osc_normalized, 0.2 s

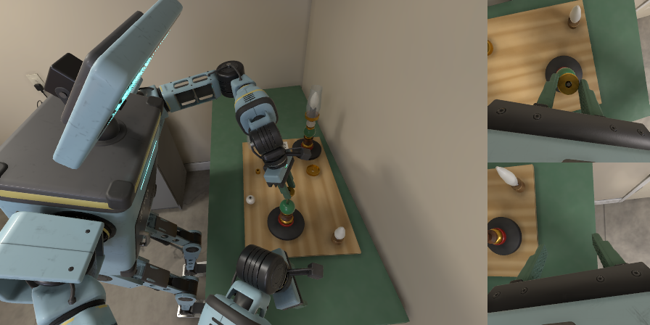R 502 -251 954, 40 8 -91, 16 -99 -1, 76. L 528 10 991, 31 -17 -93, -45 -89 1, 35. Base. Camera 419 -413 1598, -3 68 -74, 100 -4 -8

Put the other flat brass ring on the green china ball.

[0.000, 0.000, 0.000, 0.000, 0.000, 0.000, -0.38, -0.004, 0.002, -0.113, 0.000, 0.000, 0.000, 0.46, 0.000, 0.000, 0.000]
